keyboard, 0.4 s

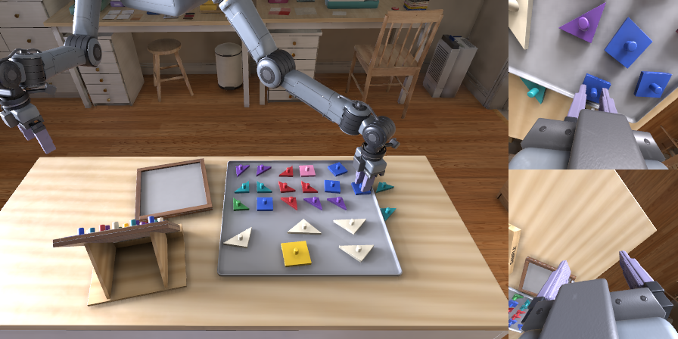R -622 579 734, 0 100 0, -81 0 59, 94. L 342 758 727, 1 100 0, -30 1 96, 27. Camera 788, -1 69 72, 100 1 0

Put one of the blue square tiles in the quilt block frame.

L> f1 x27
